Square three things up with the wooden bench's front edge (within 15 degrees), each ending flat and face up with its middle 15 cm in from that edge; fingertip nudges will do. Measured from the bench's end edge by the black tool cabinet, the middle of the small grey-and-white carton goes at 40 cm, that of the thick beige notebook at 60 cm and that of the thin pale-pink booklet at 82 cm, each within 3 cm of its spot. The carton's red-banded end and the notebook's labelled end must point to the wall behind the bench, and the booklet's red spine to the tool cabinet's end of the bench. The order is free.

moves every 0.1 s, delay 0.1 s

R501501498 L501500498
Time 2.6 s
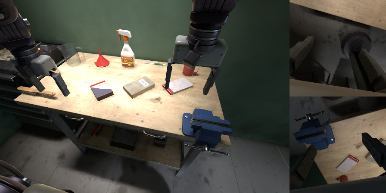C545 R531562320500600500403500524104e576490278 L411581337500600500597500476104e390497280

R501503498 L501503499
R501510498e497508500 L501509499e503507502
R501519499e497517500 L501518499e503516501
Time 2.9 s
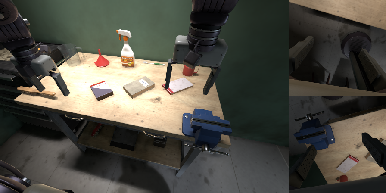C545 R532562320501600500403501524104e576490278 L411581337500600500597500476104e390497281

R501526499e498523500 L501525498e502523501
R501530499e499525502 L501529499e500525502
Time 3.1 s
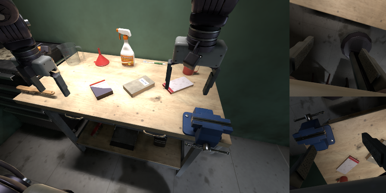C545 R532563320500600500403500524104e576491278 L411581337500600500597500477104e390497281

R501528498e499524502 L500528498e501524502
R501525498e498523500 L501525498e502522501
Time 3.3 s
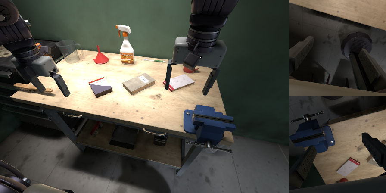C545 R532564320501600500403501524104e576491279 L411582337500600500597500477104e389498281

R501523498e497521499 L501523498e503521501
R501522497e497521499 L501521498e503520501
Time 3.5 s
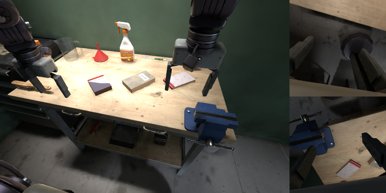C545 R532564320501600500403501524104e576491279 L411583337500600500597500477104e389498281

R501518498e495518497 L501517499e504518500
Re495510497 L501509499e504510500
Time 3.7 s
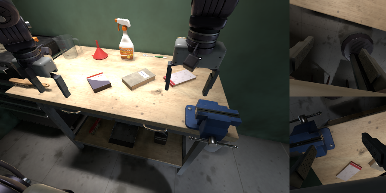C545 R532564320501600500403501524104e576491279 L411583337500600500597500477104e389498281

hold
hold
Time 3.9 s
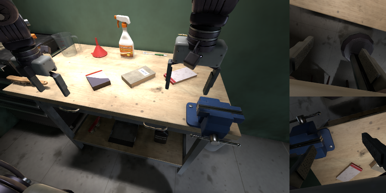C545 R532562320500600500403501524104e576490278 L411581337500600500597500476104e390497280

hold
hold
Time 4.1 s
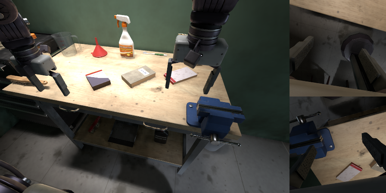C545 R532562320500600500403500524104e576490278 L411581337500600500597500477104e390497280

hold
L503501504501500500500
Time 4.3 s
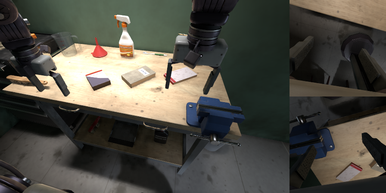C545 R532562320500600500403500524104e576490278 L411581337500600500597500477104e390497281

L506501511502501500500
L511501523505501499500
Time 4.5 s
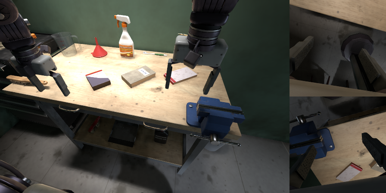C545 R532562320500600500403500524104e576490278 L411581338500600500597500477104e390497281

L515502534507502498500
L519503544508502497500
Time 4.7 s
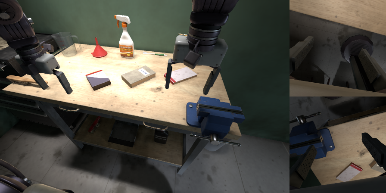C545 R532562320501600500403501524104e576490278 L413581342501600503597500476104e392497283

L522504550509502497500
L523506554510502497500
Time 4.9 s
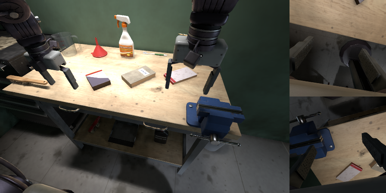C545 R532562320501600500403501524104e576490278 L416582351503600508597499474104e394498287

L523507554511502497500
L523509554511502497500
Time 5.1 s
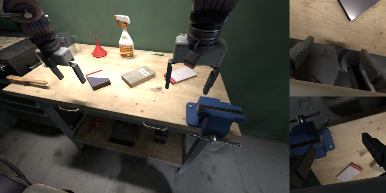C545 R532562320501600500403501524104e576490278 L421583361505599514596499473104e398499293

L523512552511502497500
R500501498 L521517548510502498500
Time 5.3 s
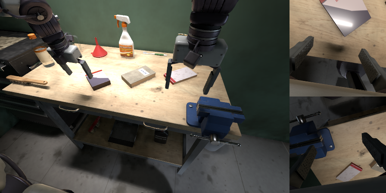C545 R532562320501600500403501524104e576490278 L425584372507598520596499472104e402501298

L518521541510501498500
L514523530507501498500
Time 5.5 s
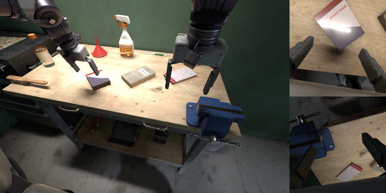C545 R531562320501600500403501524104e576490278 L429587382509596526596499470104e405504304

L509523519505501499500
L505519509
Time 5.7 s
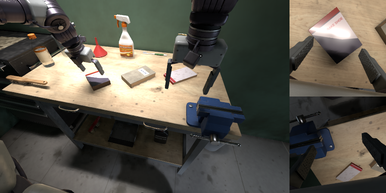C545 R531562320500600500403501524104e575490278 L432592388510595530595499470104e407507307

L502513503
hold
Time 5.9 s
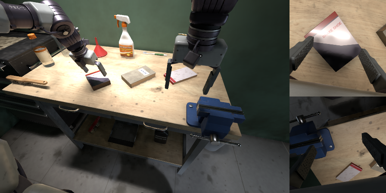C545 R531562320501600500403501524104e576490278 L433596391510594532595500469104e408510310

hold
hold
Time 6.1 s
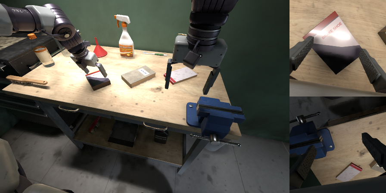C545 R531562320501600500403501524104e576490278 L433598391510594532595500469104e408511310

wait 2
L501501498
L501501497
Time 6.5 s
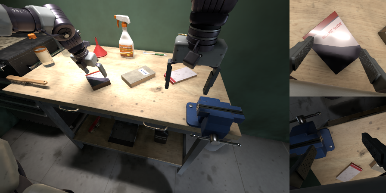C545 R531562320500600500403501524104e576490278 L433598391511594533595500469104e407511310

hold
L501500498
